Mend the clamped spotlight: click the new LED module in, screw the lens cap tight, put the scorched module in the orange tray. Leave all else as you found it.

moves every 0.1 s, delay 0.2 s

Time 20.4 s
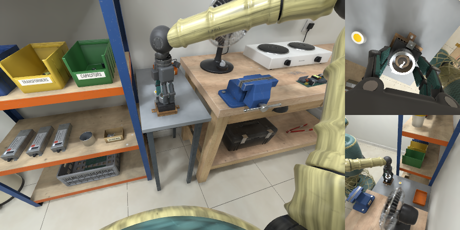C542 R492592384500600500525500403069e597497340

R499499500501518500500
hold
R500500500500500500500
hold
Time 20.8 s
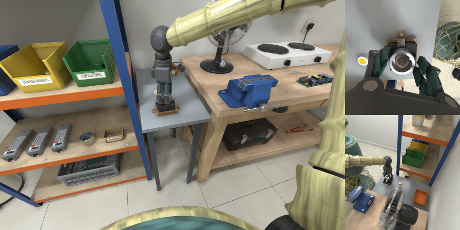C542 R492592384500600500488500401069e594491337

R500500499500500500460
R500500500500500500460
R500500500500500500460
R499500499500500500490
R499500499500488500490
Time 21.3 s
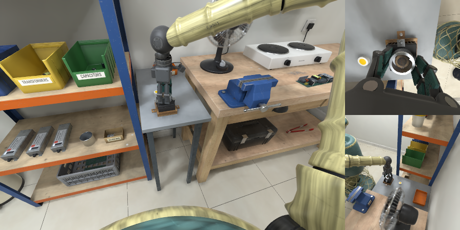C542 R492592384500600500488500401056e594491337

R499500499500466500490e511518511
R499500499500452500500
R499500499500448500500
R499500499500447500500
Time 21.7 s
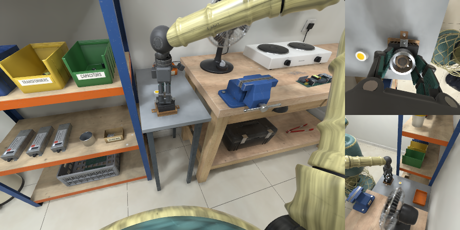C542 R492592384500600500521500402056e598497340

R499500499499447500500e511524512
R499500499499447500500
R499500499499447499500
R499500499500447499500
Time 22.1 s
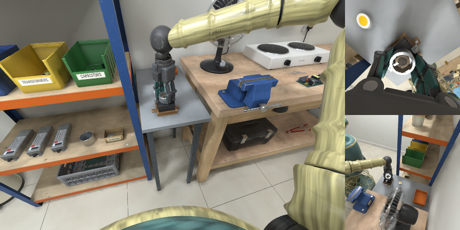C542 R492591384500600500585500447056e603507345

R499500499500447499500e507520510
R499500499499447499500
R499499499499447499500
R499499499500447499500
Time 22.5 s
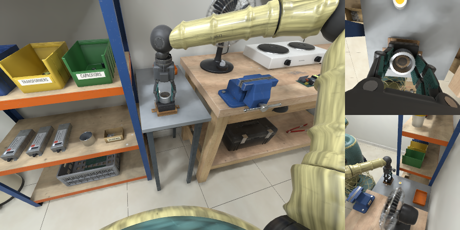C542 R492591384499600500597500524056e606515349

R499499499500447499500
R499499499500447499500e503517508
R499499499500448500500
R499499499501448500500
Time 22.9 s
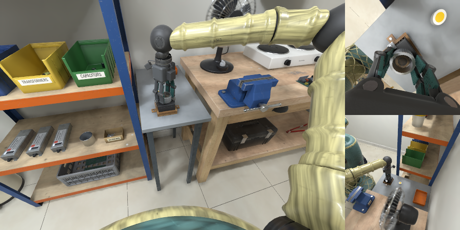C542 R492591384500600500550500587056e607522352

R499499499501447500500
R499499499500448500500
R499499499500447500500e502517506
R499499499500447500500
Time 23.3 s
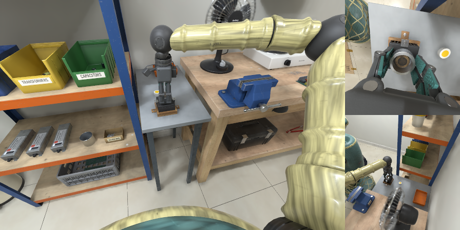C542 R492592384500600500473500596056e608528355

R499499499500448500500
R499499499500449500500
R499499499500449500500
R499499499500449500500
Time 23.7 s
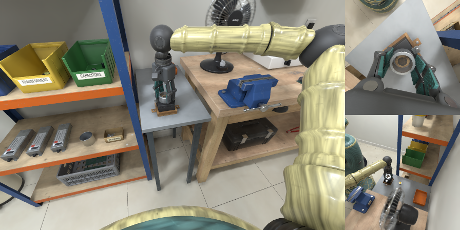C542 R492591384500600500412500547056e609534357

R499499499500450500500e501515505
R499499499500450500500
R499499499500450500500
R499499499500450500500
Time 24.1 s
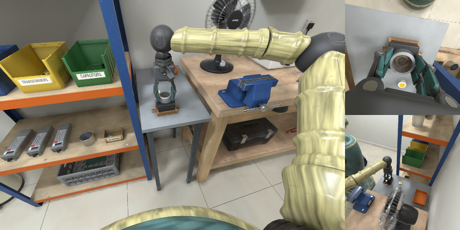C542 R492591384500600500404500472056e609540358

R499499499500451500500
R499499499500456500500
R499499499500473500500e498508503
hold
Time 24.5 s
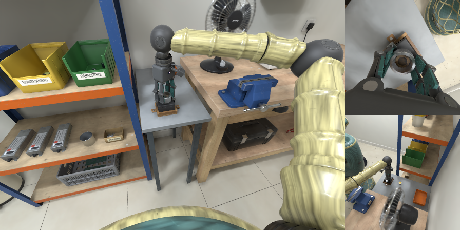C542 R492591384500600500449500414056e609543359

hold
R499499499500500500513
hold
hold
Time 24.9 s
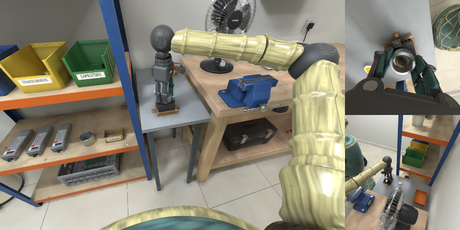C542 R492591384500600500463500407056e609544360

hold
R499500500500501500500
R499500500500514500500
R500500500500534500500
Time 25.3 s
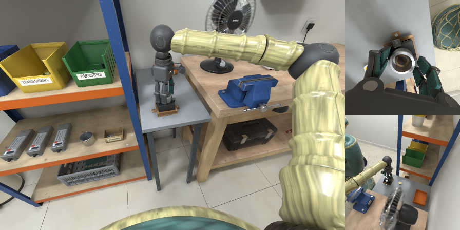C542 R492591384500600500463500407069e609544360

R500500499500546500500
R500499499500549500500
R500499500500550500500e500491497
R500499500500550500500
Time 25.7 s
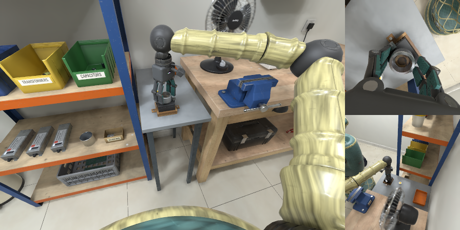C542 R492591384500600500427500431069e609541359

R500500500500550500500
R499500500500550500500
R499499500500550500500e500491497
R500500500500551500500
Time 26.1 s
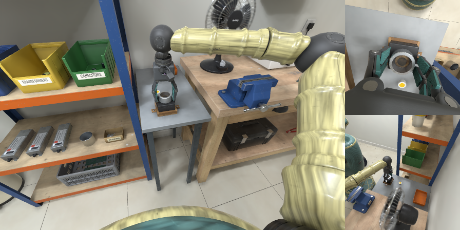C542 R492591384500600500401500511069e609535357

R500500500500552500500
R500499499501552500500
R500499499501552500500e500489495
R500500500500552501500
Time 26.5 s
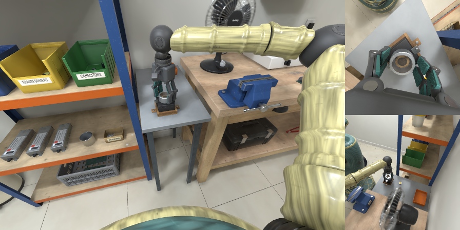C542 R492591384500600500437500578069e608529355

R500500500500552501500
R499499499500553500500
R499499499500552500500
R500500500500552500500e497487495
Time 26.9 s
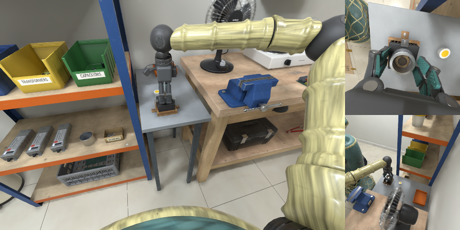C542 R492591384500600500512500599069e607523353

R500500500500552500500
R500499500500553500500
R499499500500552500500
R500499500501552500500e496485493
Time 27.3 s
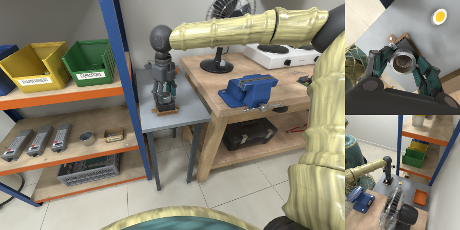C542 R492591384500600500580500560069e606517350

R500500500501552500500
R500500499500552500500
R499499499500551500500
R499499500500551500500
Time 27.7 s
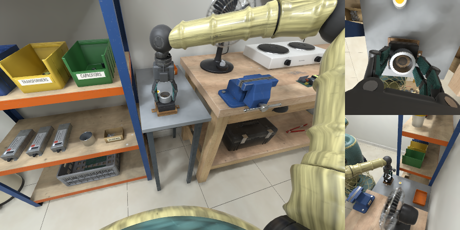C542 R492591384500600500599500483069e603509347

R500500500500553500500e493481490
R500500500501553500500
R500499500501552500500
R500499499500551500500
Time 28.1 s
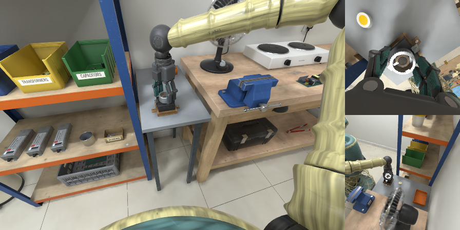C542 R492591384500600499557500418069e599500342

R500500499500545500500e489482489
R500500500500526500500
R500499500500508500500
hold
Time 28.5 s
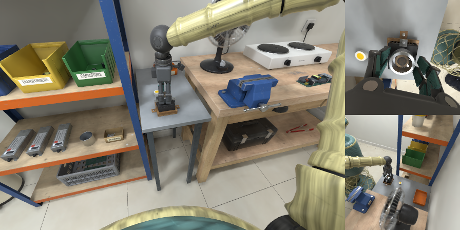C542 R492591384500600500495500400069e595493338

hold
R499500500500499500460
R499500500500499500460
R500500500500500500460
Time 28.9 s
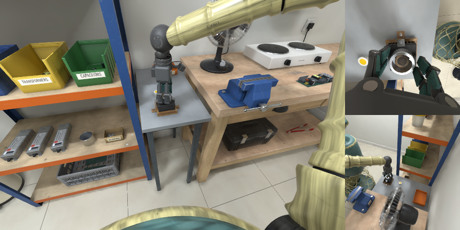C542 R492591384500600500487500401069e595492337

R500500499500500500460
R500500499500500500490
R500500499500500500490
R500500499500494500490
R500500499500474500500
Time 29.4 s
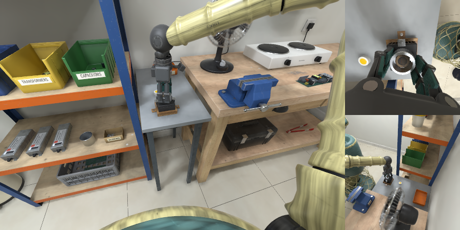C542 R492591384500600500488500401055e595492337

R500500499500456500500
R500500499500449500500
R500500499500448500500e512524514
R499500499500449500500
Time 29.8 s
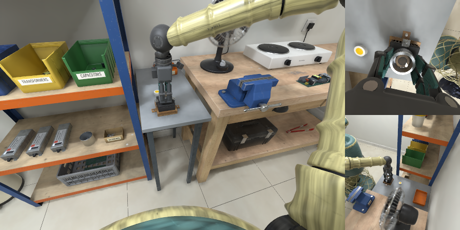C542 R492591384500600500523500403055e598497340

R499500499500449500500
R499500499500448500500
R499500499500449500500e507521510
R499500499500448499500
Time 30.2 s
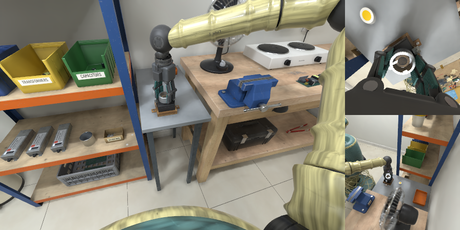C542 R492591384500600500590500456055e603508346

R499500499500448499500
R499500499500449499500
R499500499500448499500e504517508
R499500499500448499500
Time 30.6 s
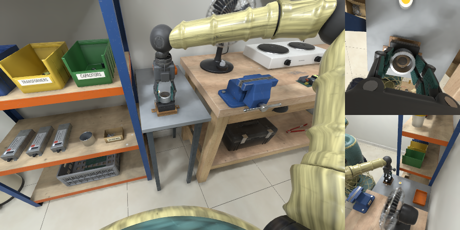C542 R492591384500600500595500533055e606516349

R499499499500449499500
R499499499500449499500
R499499499500448499500e502516507
R499499499500449500500
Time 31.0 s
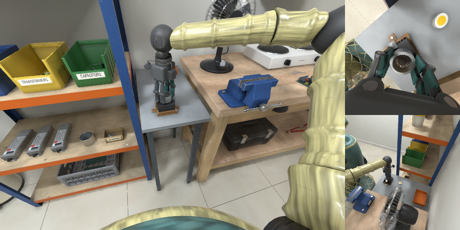C542 R492591384500600500544500590055e607523352

R498499499500449500500
R498499499500449500500
R498499499500449500500
R499499499500448500500e502514505
